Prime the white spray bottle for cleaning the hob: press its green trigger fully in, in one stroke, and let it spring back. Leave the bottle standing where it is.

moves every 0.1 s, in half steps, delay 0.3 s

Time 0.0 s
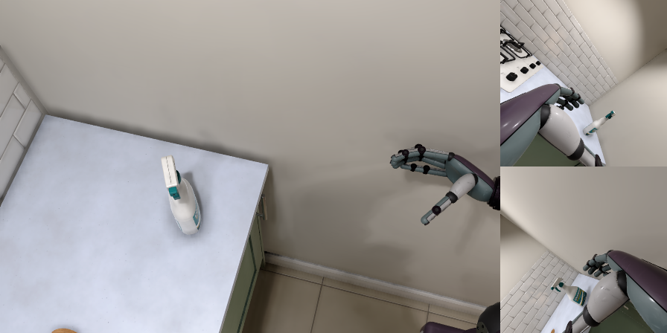C564 R560756357404506472472503596114t515476637i521609641m504609641r487610636l472611618e619703275 L490766259503503600600501497114t515524637i521391641m504391641r487390636l472389618e570704172

hold
Rm500498500
Ri498500500m500476498r500488501l500497502
Ri496500500m501444479r501451491l498472508
Ri495500500m502436453r502430464l501433494
Ri496500500m502459448r503444439l505427459
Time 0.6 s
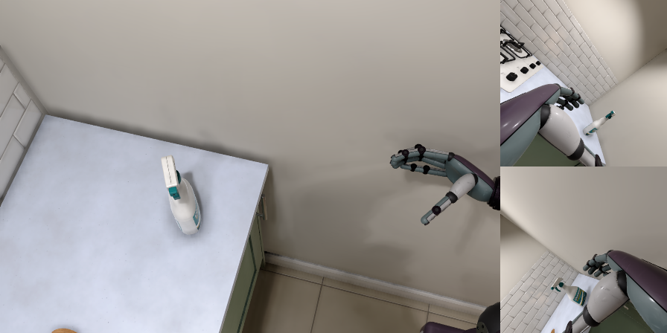C564 R560756357404506472472503596114t515476637i521609641m504609641r487610636l472611618e619703275 L490766259503503600600501497114t515524637i521391641m504391641r487390636l472389618e570704172

Rm502485466r502476454l506460441
Rl504491459
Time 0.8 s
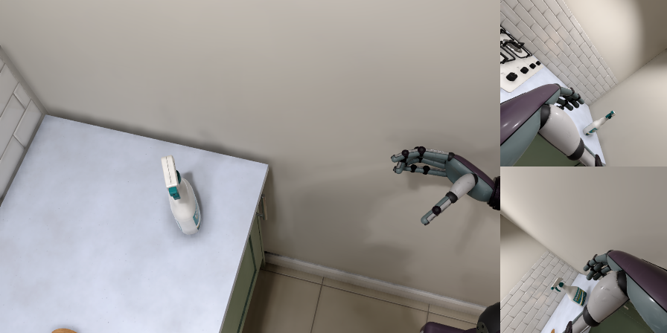C564 R560756357404506472472503596103t515476637i519609641m504577635r488587636l471601623e619703275 L490766259503503600600501497114t515524637i521391641m504391641r487390636l472389618e570704172

Rm500499496r501499492l502502483
Rt500501500i500499500r500500494l501501494
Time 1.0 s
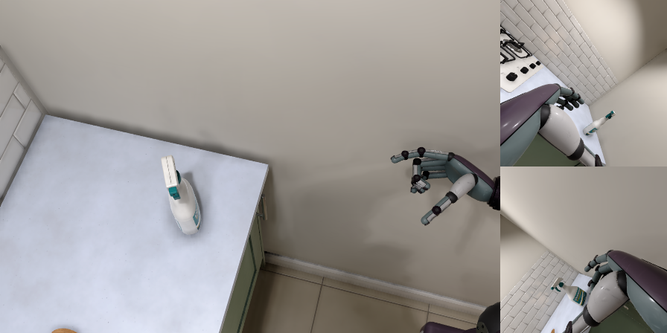C564 R560756357404506472472503596083t515475637i516609641m506538594r490536596l474539607e619703275 L490766259503503600600501497114t515524637i521391641m504391641r487390636l472389618e570704172

R486504498496498499500t500511502i500488500m500500499
R463512496490496499500t500514502i500488500
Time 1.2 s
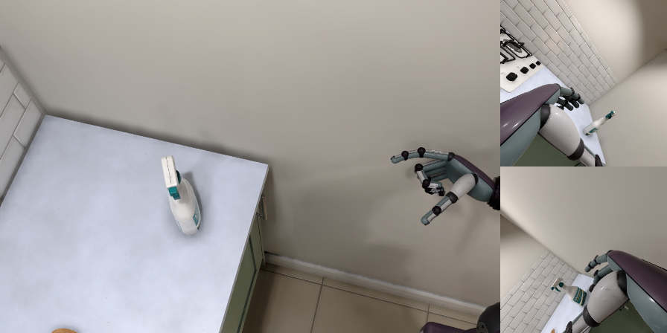C564 R560756357404506472472503596082t515475637i515609641m507535582r491532577l477531569e619703275 L490766259503503600600501497114t515524637i521391641m504391641r487390636l472389618e570704172

R429524491482492496500t500514502i500489500
R399534488475488494500i500488500
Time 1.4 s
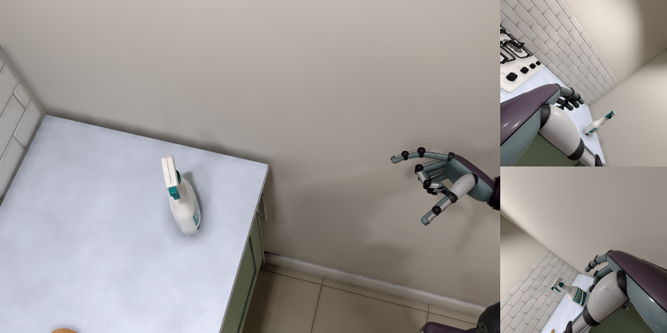C564 R560756357404506472472503596082t515475637i515609641m506535581r491531572l478531564e619703275 L490766259503503600600501497114t515524637i521391641m504391641r487390636l472389618e570704172

R378538487472486491500i500495500
R369540488470484488500i500495500e491488566
